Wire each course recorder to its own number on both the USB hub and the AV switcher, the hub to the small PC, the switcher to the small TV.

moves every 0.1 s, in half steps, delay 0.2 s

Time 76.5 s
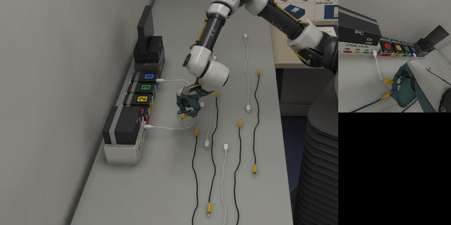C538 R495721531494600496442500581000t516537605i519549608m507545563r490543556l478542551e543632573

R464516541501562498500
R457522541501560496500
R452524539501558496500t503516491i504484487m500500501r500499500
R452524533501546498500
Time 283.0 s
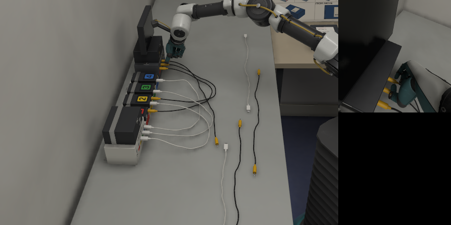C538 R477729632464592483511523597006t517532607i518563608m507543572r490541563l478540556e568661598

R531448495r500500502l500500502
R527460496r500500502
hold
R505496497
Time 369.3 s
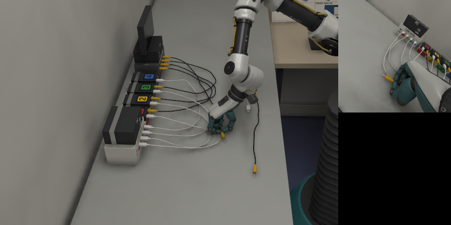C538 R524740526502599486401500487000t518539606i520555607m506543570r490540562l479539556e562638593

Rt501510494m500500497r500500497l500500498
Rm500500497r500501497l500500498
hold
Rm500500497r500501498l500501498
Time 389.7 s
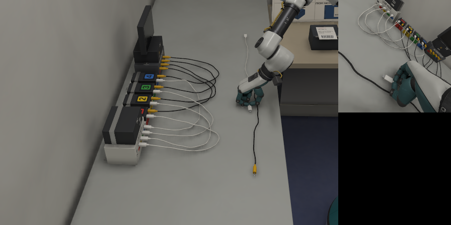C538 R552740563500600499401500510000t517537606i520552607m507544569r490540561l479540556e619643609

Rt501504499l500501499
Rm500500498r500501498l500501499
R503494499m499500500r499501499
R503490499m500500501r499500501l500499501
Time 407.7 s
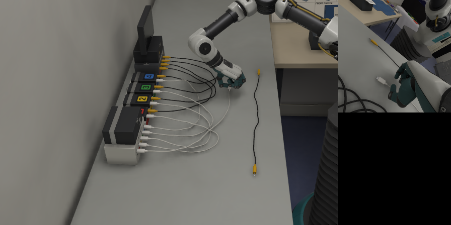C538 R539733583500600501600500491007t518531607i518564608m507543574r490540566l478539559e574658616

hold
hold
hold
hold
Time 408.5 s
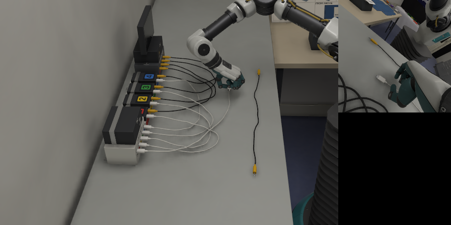C538 R538733582500600502600500492007t518531607i518564608m507543574r490540566l478539559e574659616

R503512509500502500500
R500526519500504500500
R500534519
R501530511499504502500
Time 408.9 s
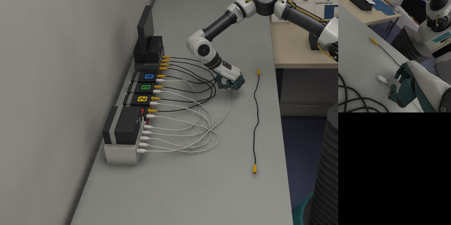C538 R537737584501600502599499490007t518531607i518564608m507543574r490540566l478539559e574660617

R501518503
hold
Rt500499500
Rt499505500i500496501
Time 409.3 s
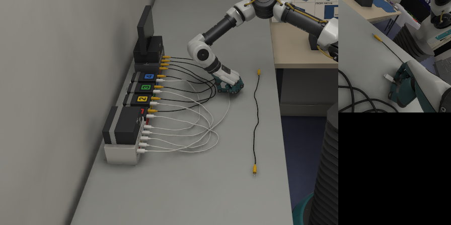C538 R537740585500600502599500489007t518531606i518564607m507543574r490540566l478539559e574663618

hold
Rt500504500i501495500
Ri501495500
Rt500501500i500495500
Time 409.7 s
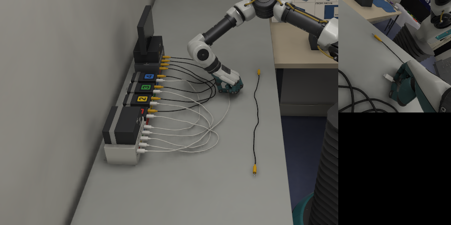C538 R537740585500600502599500489001t517535607i518560608m507543574r490540566l478539559e574662618

Rt500501500i500496500
Rt500502500i500496500
Rt500503500i500496500
Rt500503500i500498500
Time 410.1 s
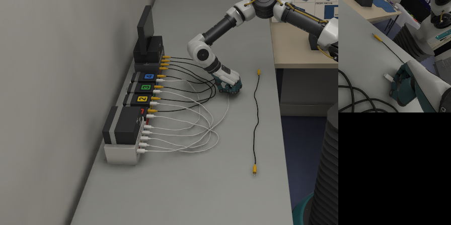C538 R537740585500600502599500489000t517537607i519554607m507543574r490540566l478539559e574662617

R504498501t500502498i500498499
Rt501504497i501496498m500500498r500500498l501500499
Ri501495498r500500497l501501498
Rm500500497
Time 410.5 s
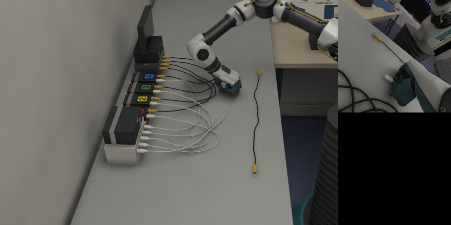C538 R537740585500600502599500489000t517538606i519553607m507543573r490540565l479539559e574663618

Rr500501498l500501498
Rm500501498r500501498
Rl500500499
R503494499
R503488499m500500501
R497476501500494500500r500500501l500500501
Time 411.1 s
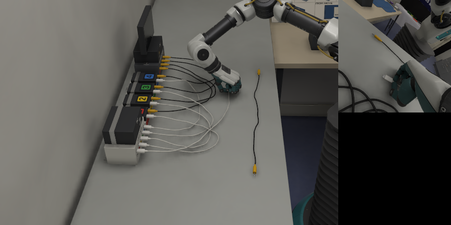C538 R537740585500600502599500489000t518537606i519552607m507544570r490541562l479540556e574663618

R489460503498484499500
R477448507498468499500
R463444511498454499500
R454448512498446499500
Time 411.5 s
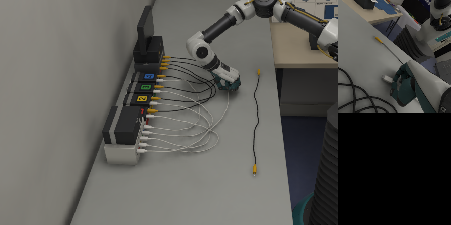C538 R534734586500600501600500499000t518538606i519552608m507544571r490541563l478540557e573658615

R450452513498442499500
R450458513498442499500
R451460514496442499500
R451462516496440499500
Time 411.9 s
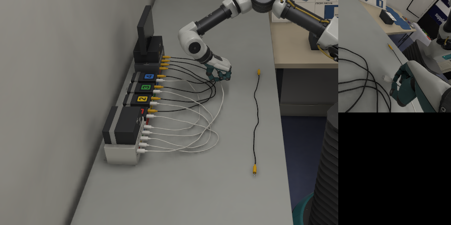C538 R524725589501600499593500537000t518538606i519552608m507544571r490541563l478540557e569650603

R451464516498440499500
R450468513498442499500
R450468513498442499500
R454474512498446499500
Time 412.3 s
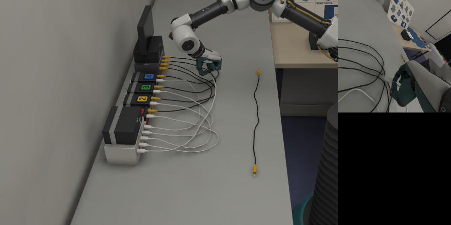C538 R515719592503600498574500567000t518538606i519552608m507544571r490541563l478540557e567646595

R465482512499456497500
R479490506501470498500
R491494503
R500496500
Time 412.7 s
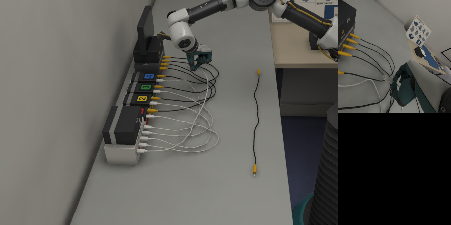C538 R506715594506600498546500589000t518538606i519552608m507544571r490541563l478540557e566644591

R503496499499500502500
hold
R504496499 B501500501
B505500509
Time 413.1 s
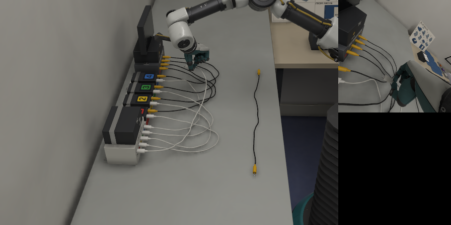C538 R505715594505600498545500590000t518538606i519552608m507544571r490541563l478540557e566644591

B514499524
B524499542
B532499557
B537499566
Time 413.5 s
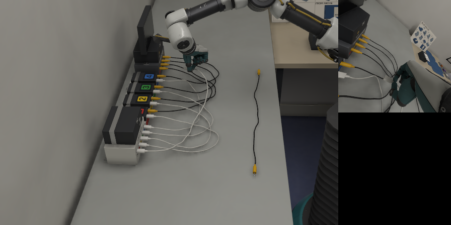C538 R501715586505600497541501591000t518538606i519552608m507544571r490541563l478540557e558644582

B539499569
B538499567
B534500561
B527500549
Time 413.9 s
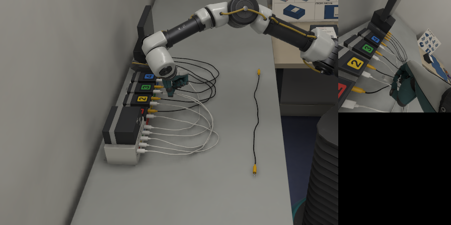C538 R480716544506600499523500597000t518538606i519552608m507544571r490541563l478540557e538644551

B517500532
B508499515
Rt501505498i501495498
Rt501506497i501495497
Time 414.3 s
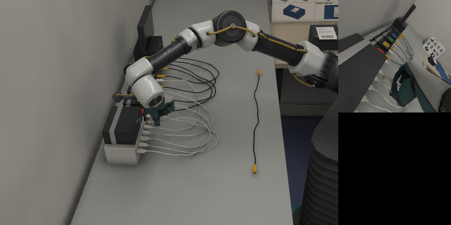C538 R473715514506600500511499599000t518538606i519552608m507544571r490541563l478540557e531644534

Rt501507497i501494497l501500499
Ri501493496m500500499r500500499
Rt501508496
Rt501509495i501492495r500500499l500500499
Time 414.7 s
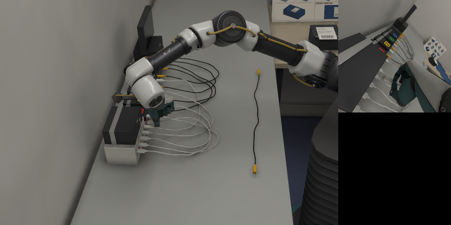C538 R473715515505600499511500599000t518538606i519552608m507544571r490541563l479540557e530644533

Rm500500498r500500498l500500498
Rt501510494i501491494m500500497r500501497
Rt501508496i499493496
Rt500505497i498495497
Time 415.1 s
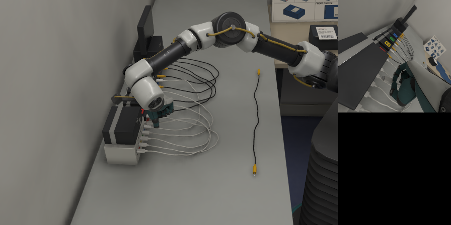C538 R473715515505600500511500599000t518538606i521552608m507544568r490541560l479540555e530644533

Rt501504498i500496498m500500501r500500501
hold
hold
Rt501506497i501495497m500500501l500500501
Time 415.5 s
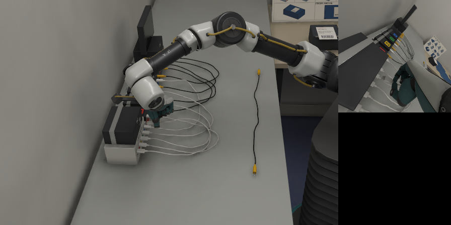C538 R473715515505600500511500599000t517538606i519552608m507544567r490542560l479540554e530644533

hold
Rt501507496i501494496
hold
Rt501509496i501492495m500500499r500500499l500500499
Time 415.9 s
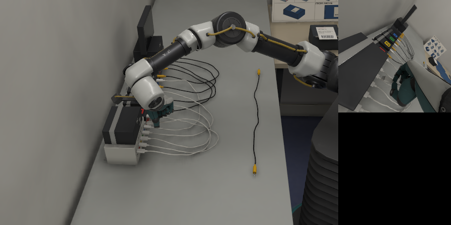C538 R473715515505600500511500599000t517538606i519552608m507544569r490542561l478540555e530644533

hold
Rt502510495i501491494m500500498
Rt501507496i498494496
hold
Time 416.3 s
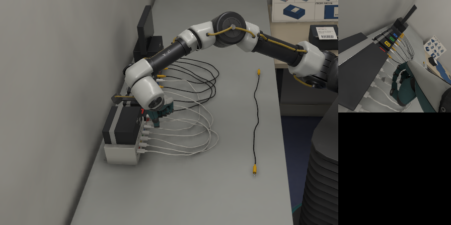C538 R473715515505600500511500599000t517538607i523551608m507544568r490542560l478540554e530644533

hold
Ri501493496
Rt502504498i500496498
Rm500500501
